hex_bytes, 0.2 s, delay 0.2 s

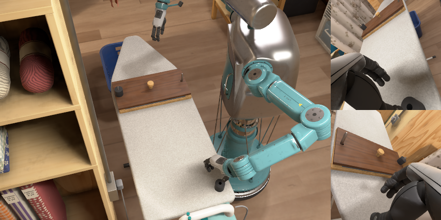R -37 1201 1501, 0 100 0, -41 0 -91, 42, tips 15 19 124, 21 75 126, 4 75 125. L 195 1253 719, 0 100 0, 66 1 -75, 53, tips 15 -13 125, 21 -80 126, 4 -81 126. Base. Camera 2224, 0 77 64, 100 1 0

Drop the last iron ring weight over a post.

8008008008008008008FF80080080080080080080080080080580D80480980D80C73C800800800800800800800800800800800800
